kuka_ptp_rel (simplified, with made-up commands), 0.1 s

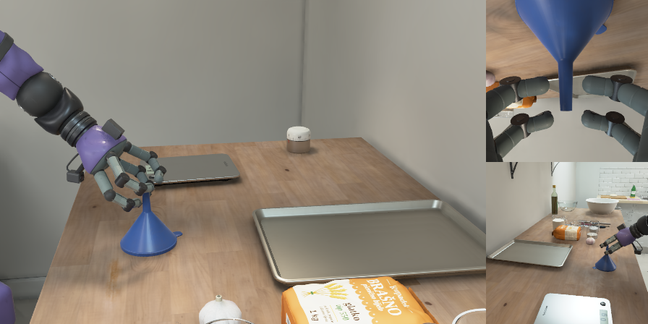R joints -36 1 36 137 -85 35 29, 332 350 93, 71 30 -64, -39 92 0, 27, tips 18 -22 131, 18 21 130, -18 21 130, -18 -21 130. Torso joints 456. Camera 962 -245 441, -56 76 -32, 80 59 0

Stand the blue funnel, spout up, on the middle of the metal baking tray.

PTP_REL {A1 0.06, A2 0.38, A3 -0.09, A4 -0.18, A5 -0.41, A6 0.05, A7 0.20}
GRIP(23.8)
SET_index({index_x 0.0, index_y -1.3, index_z -0.5})
SET_middle({middle_x 0.0, middle_y -1.3, middle_z -0.5})
SET_ring({ring_x 0.0, ring_y 1.3, ring_z -0.5})
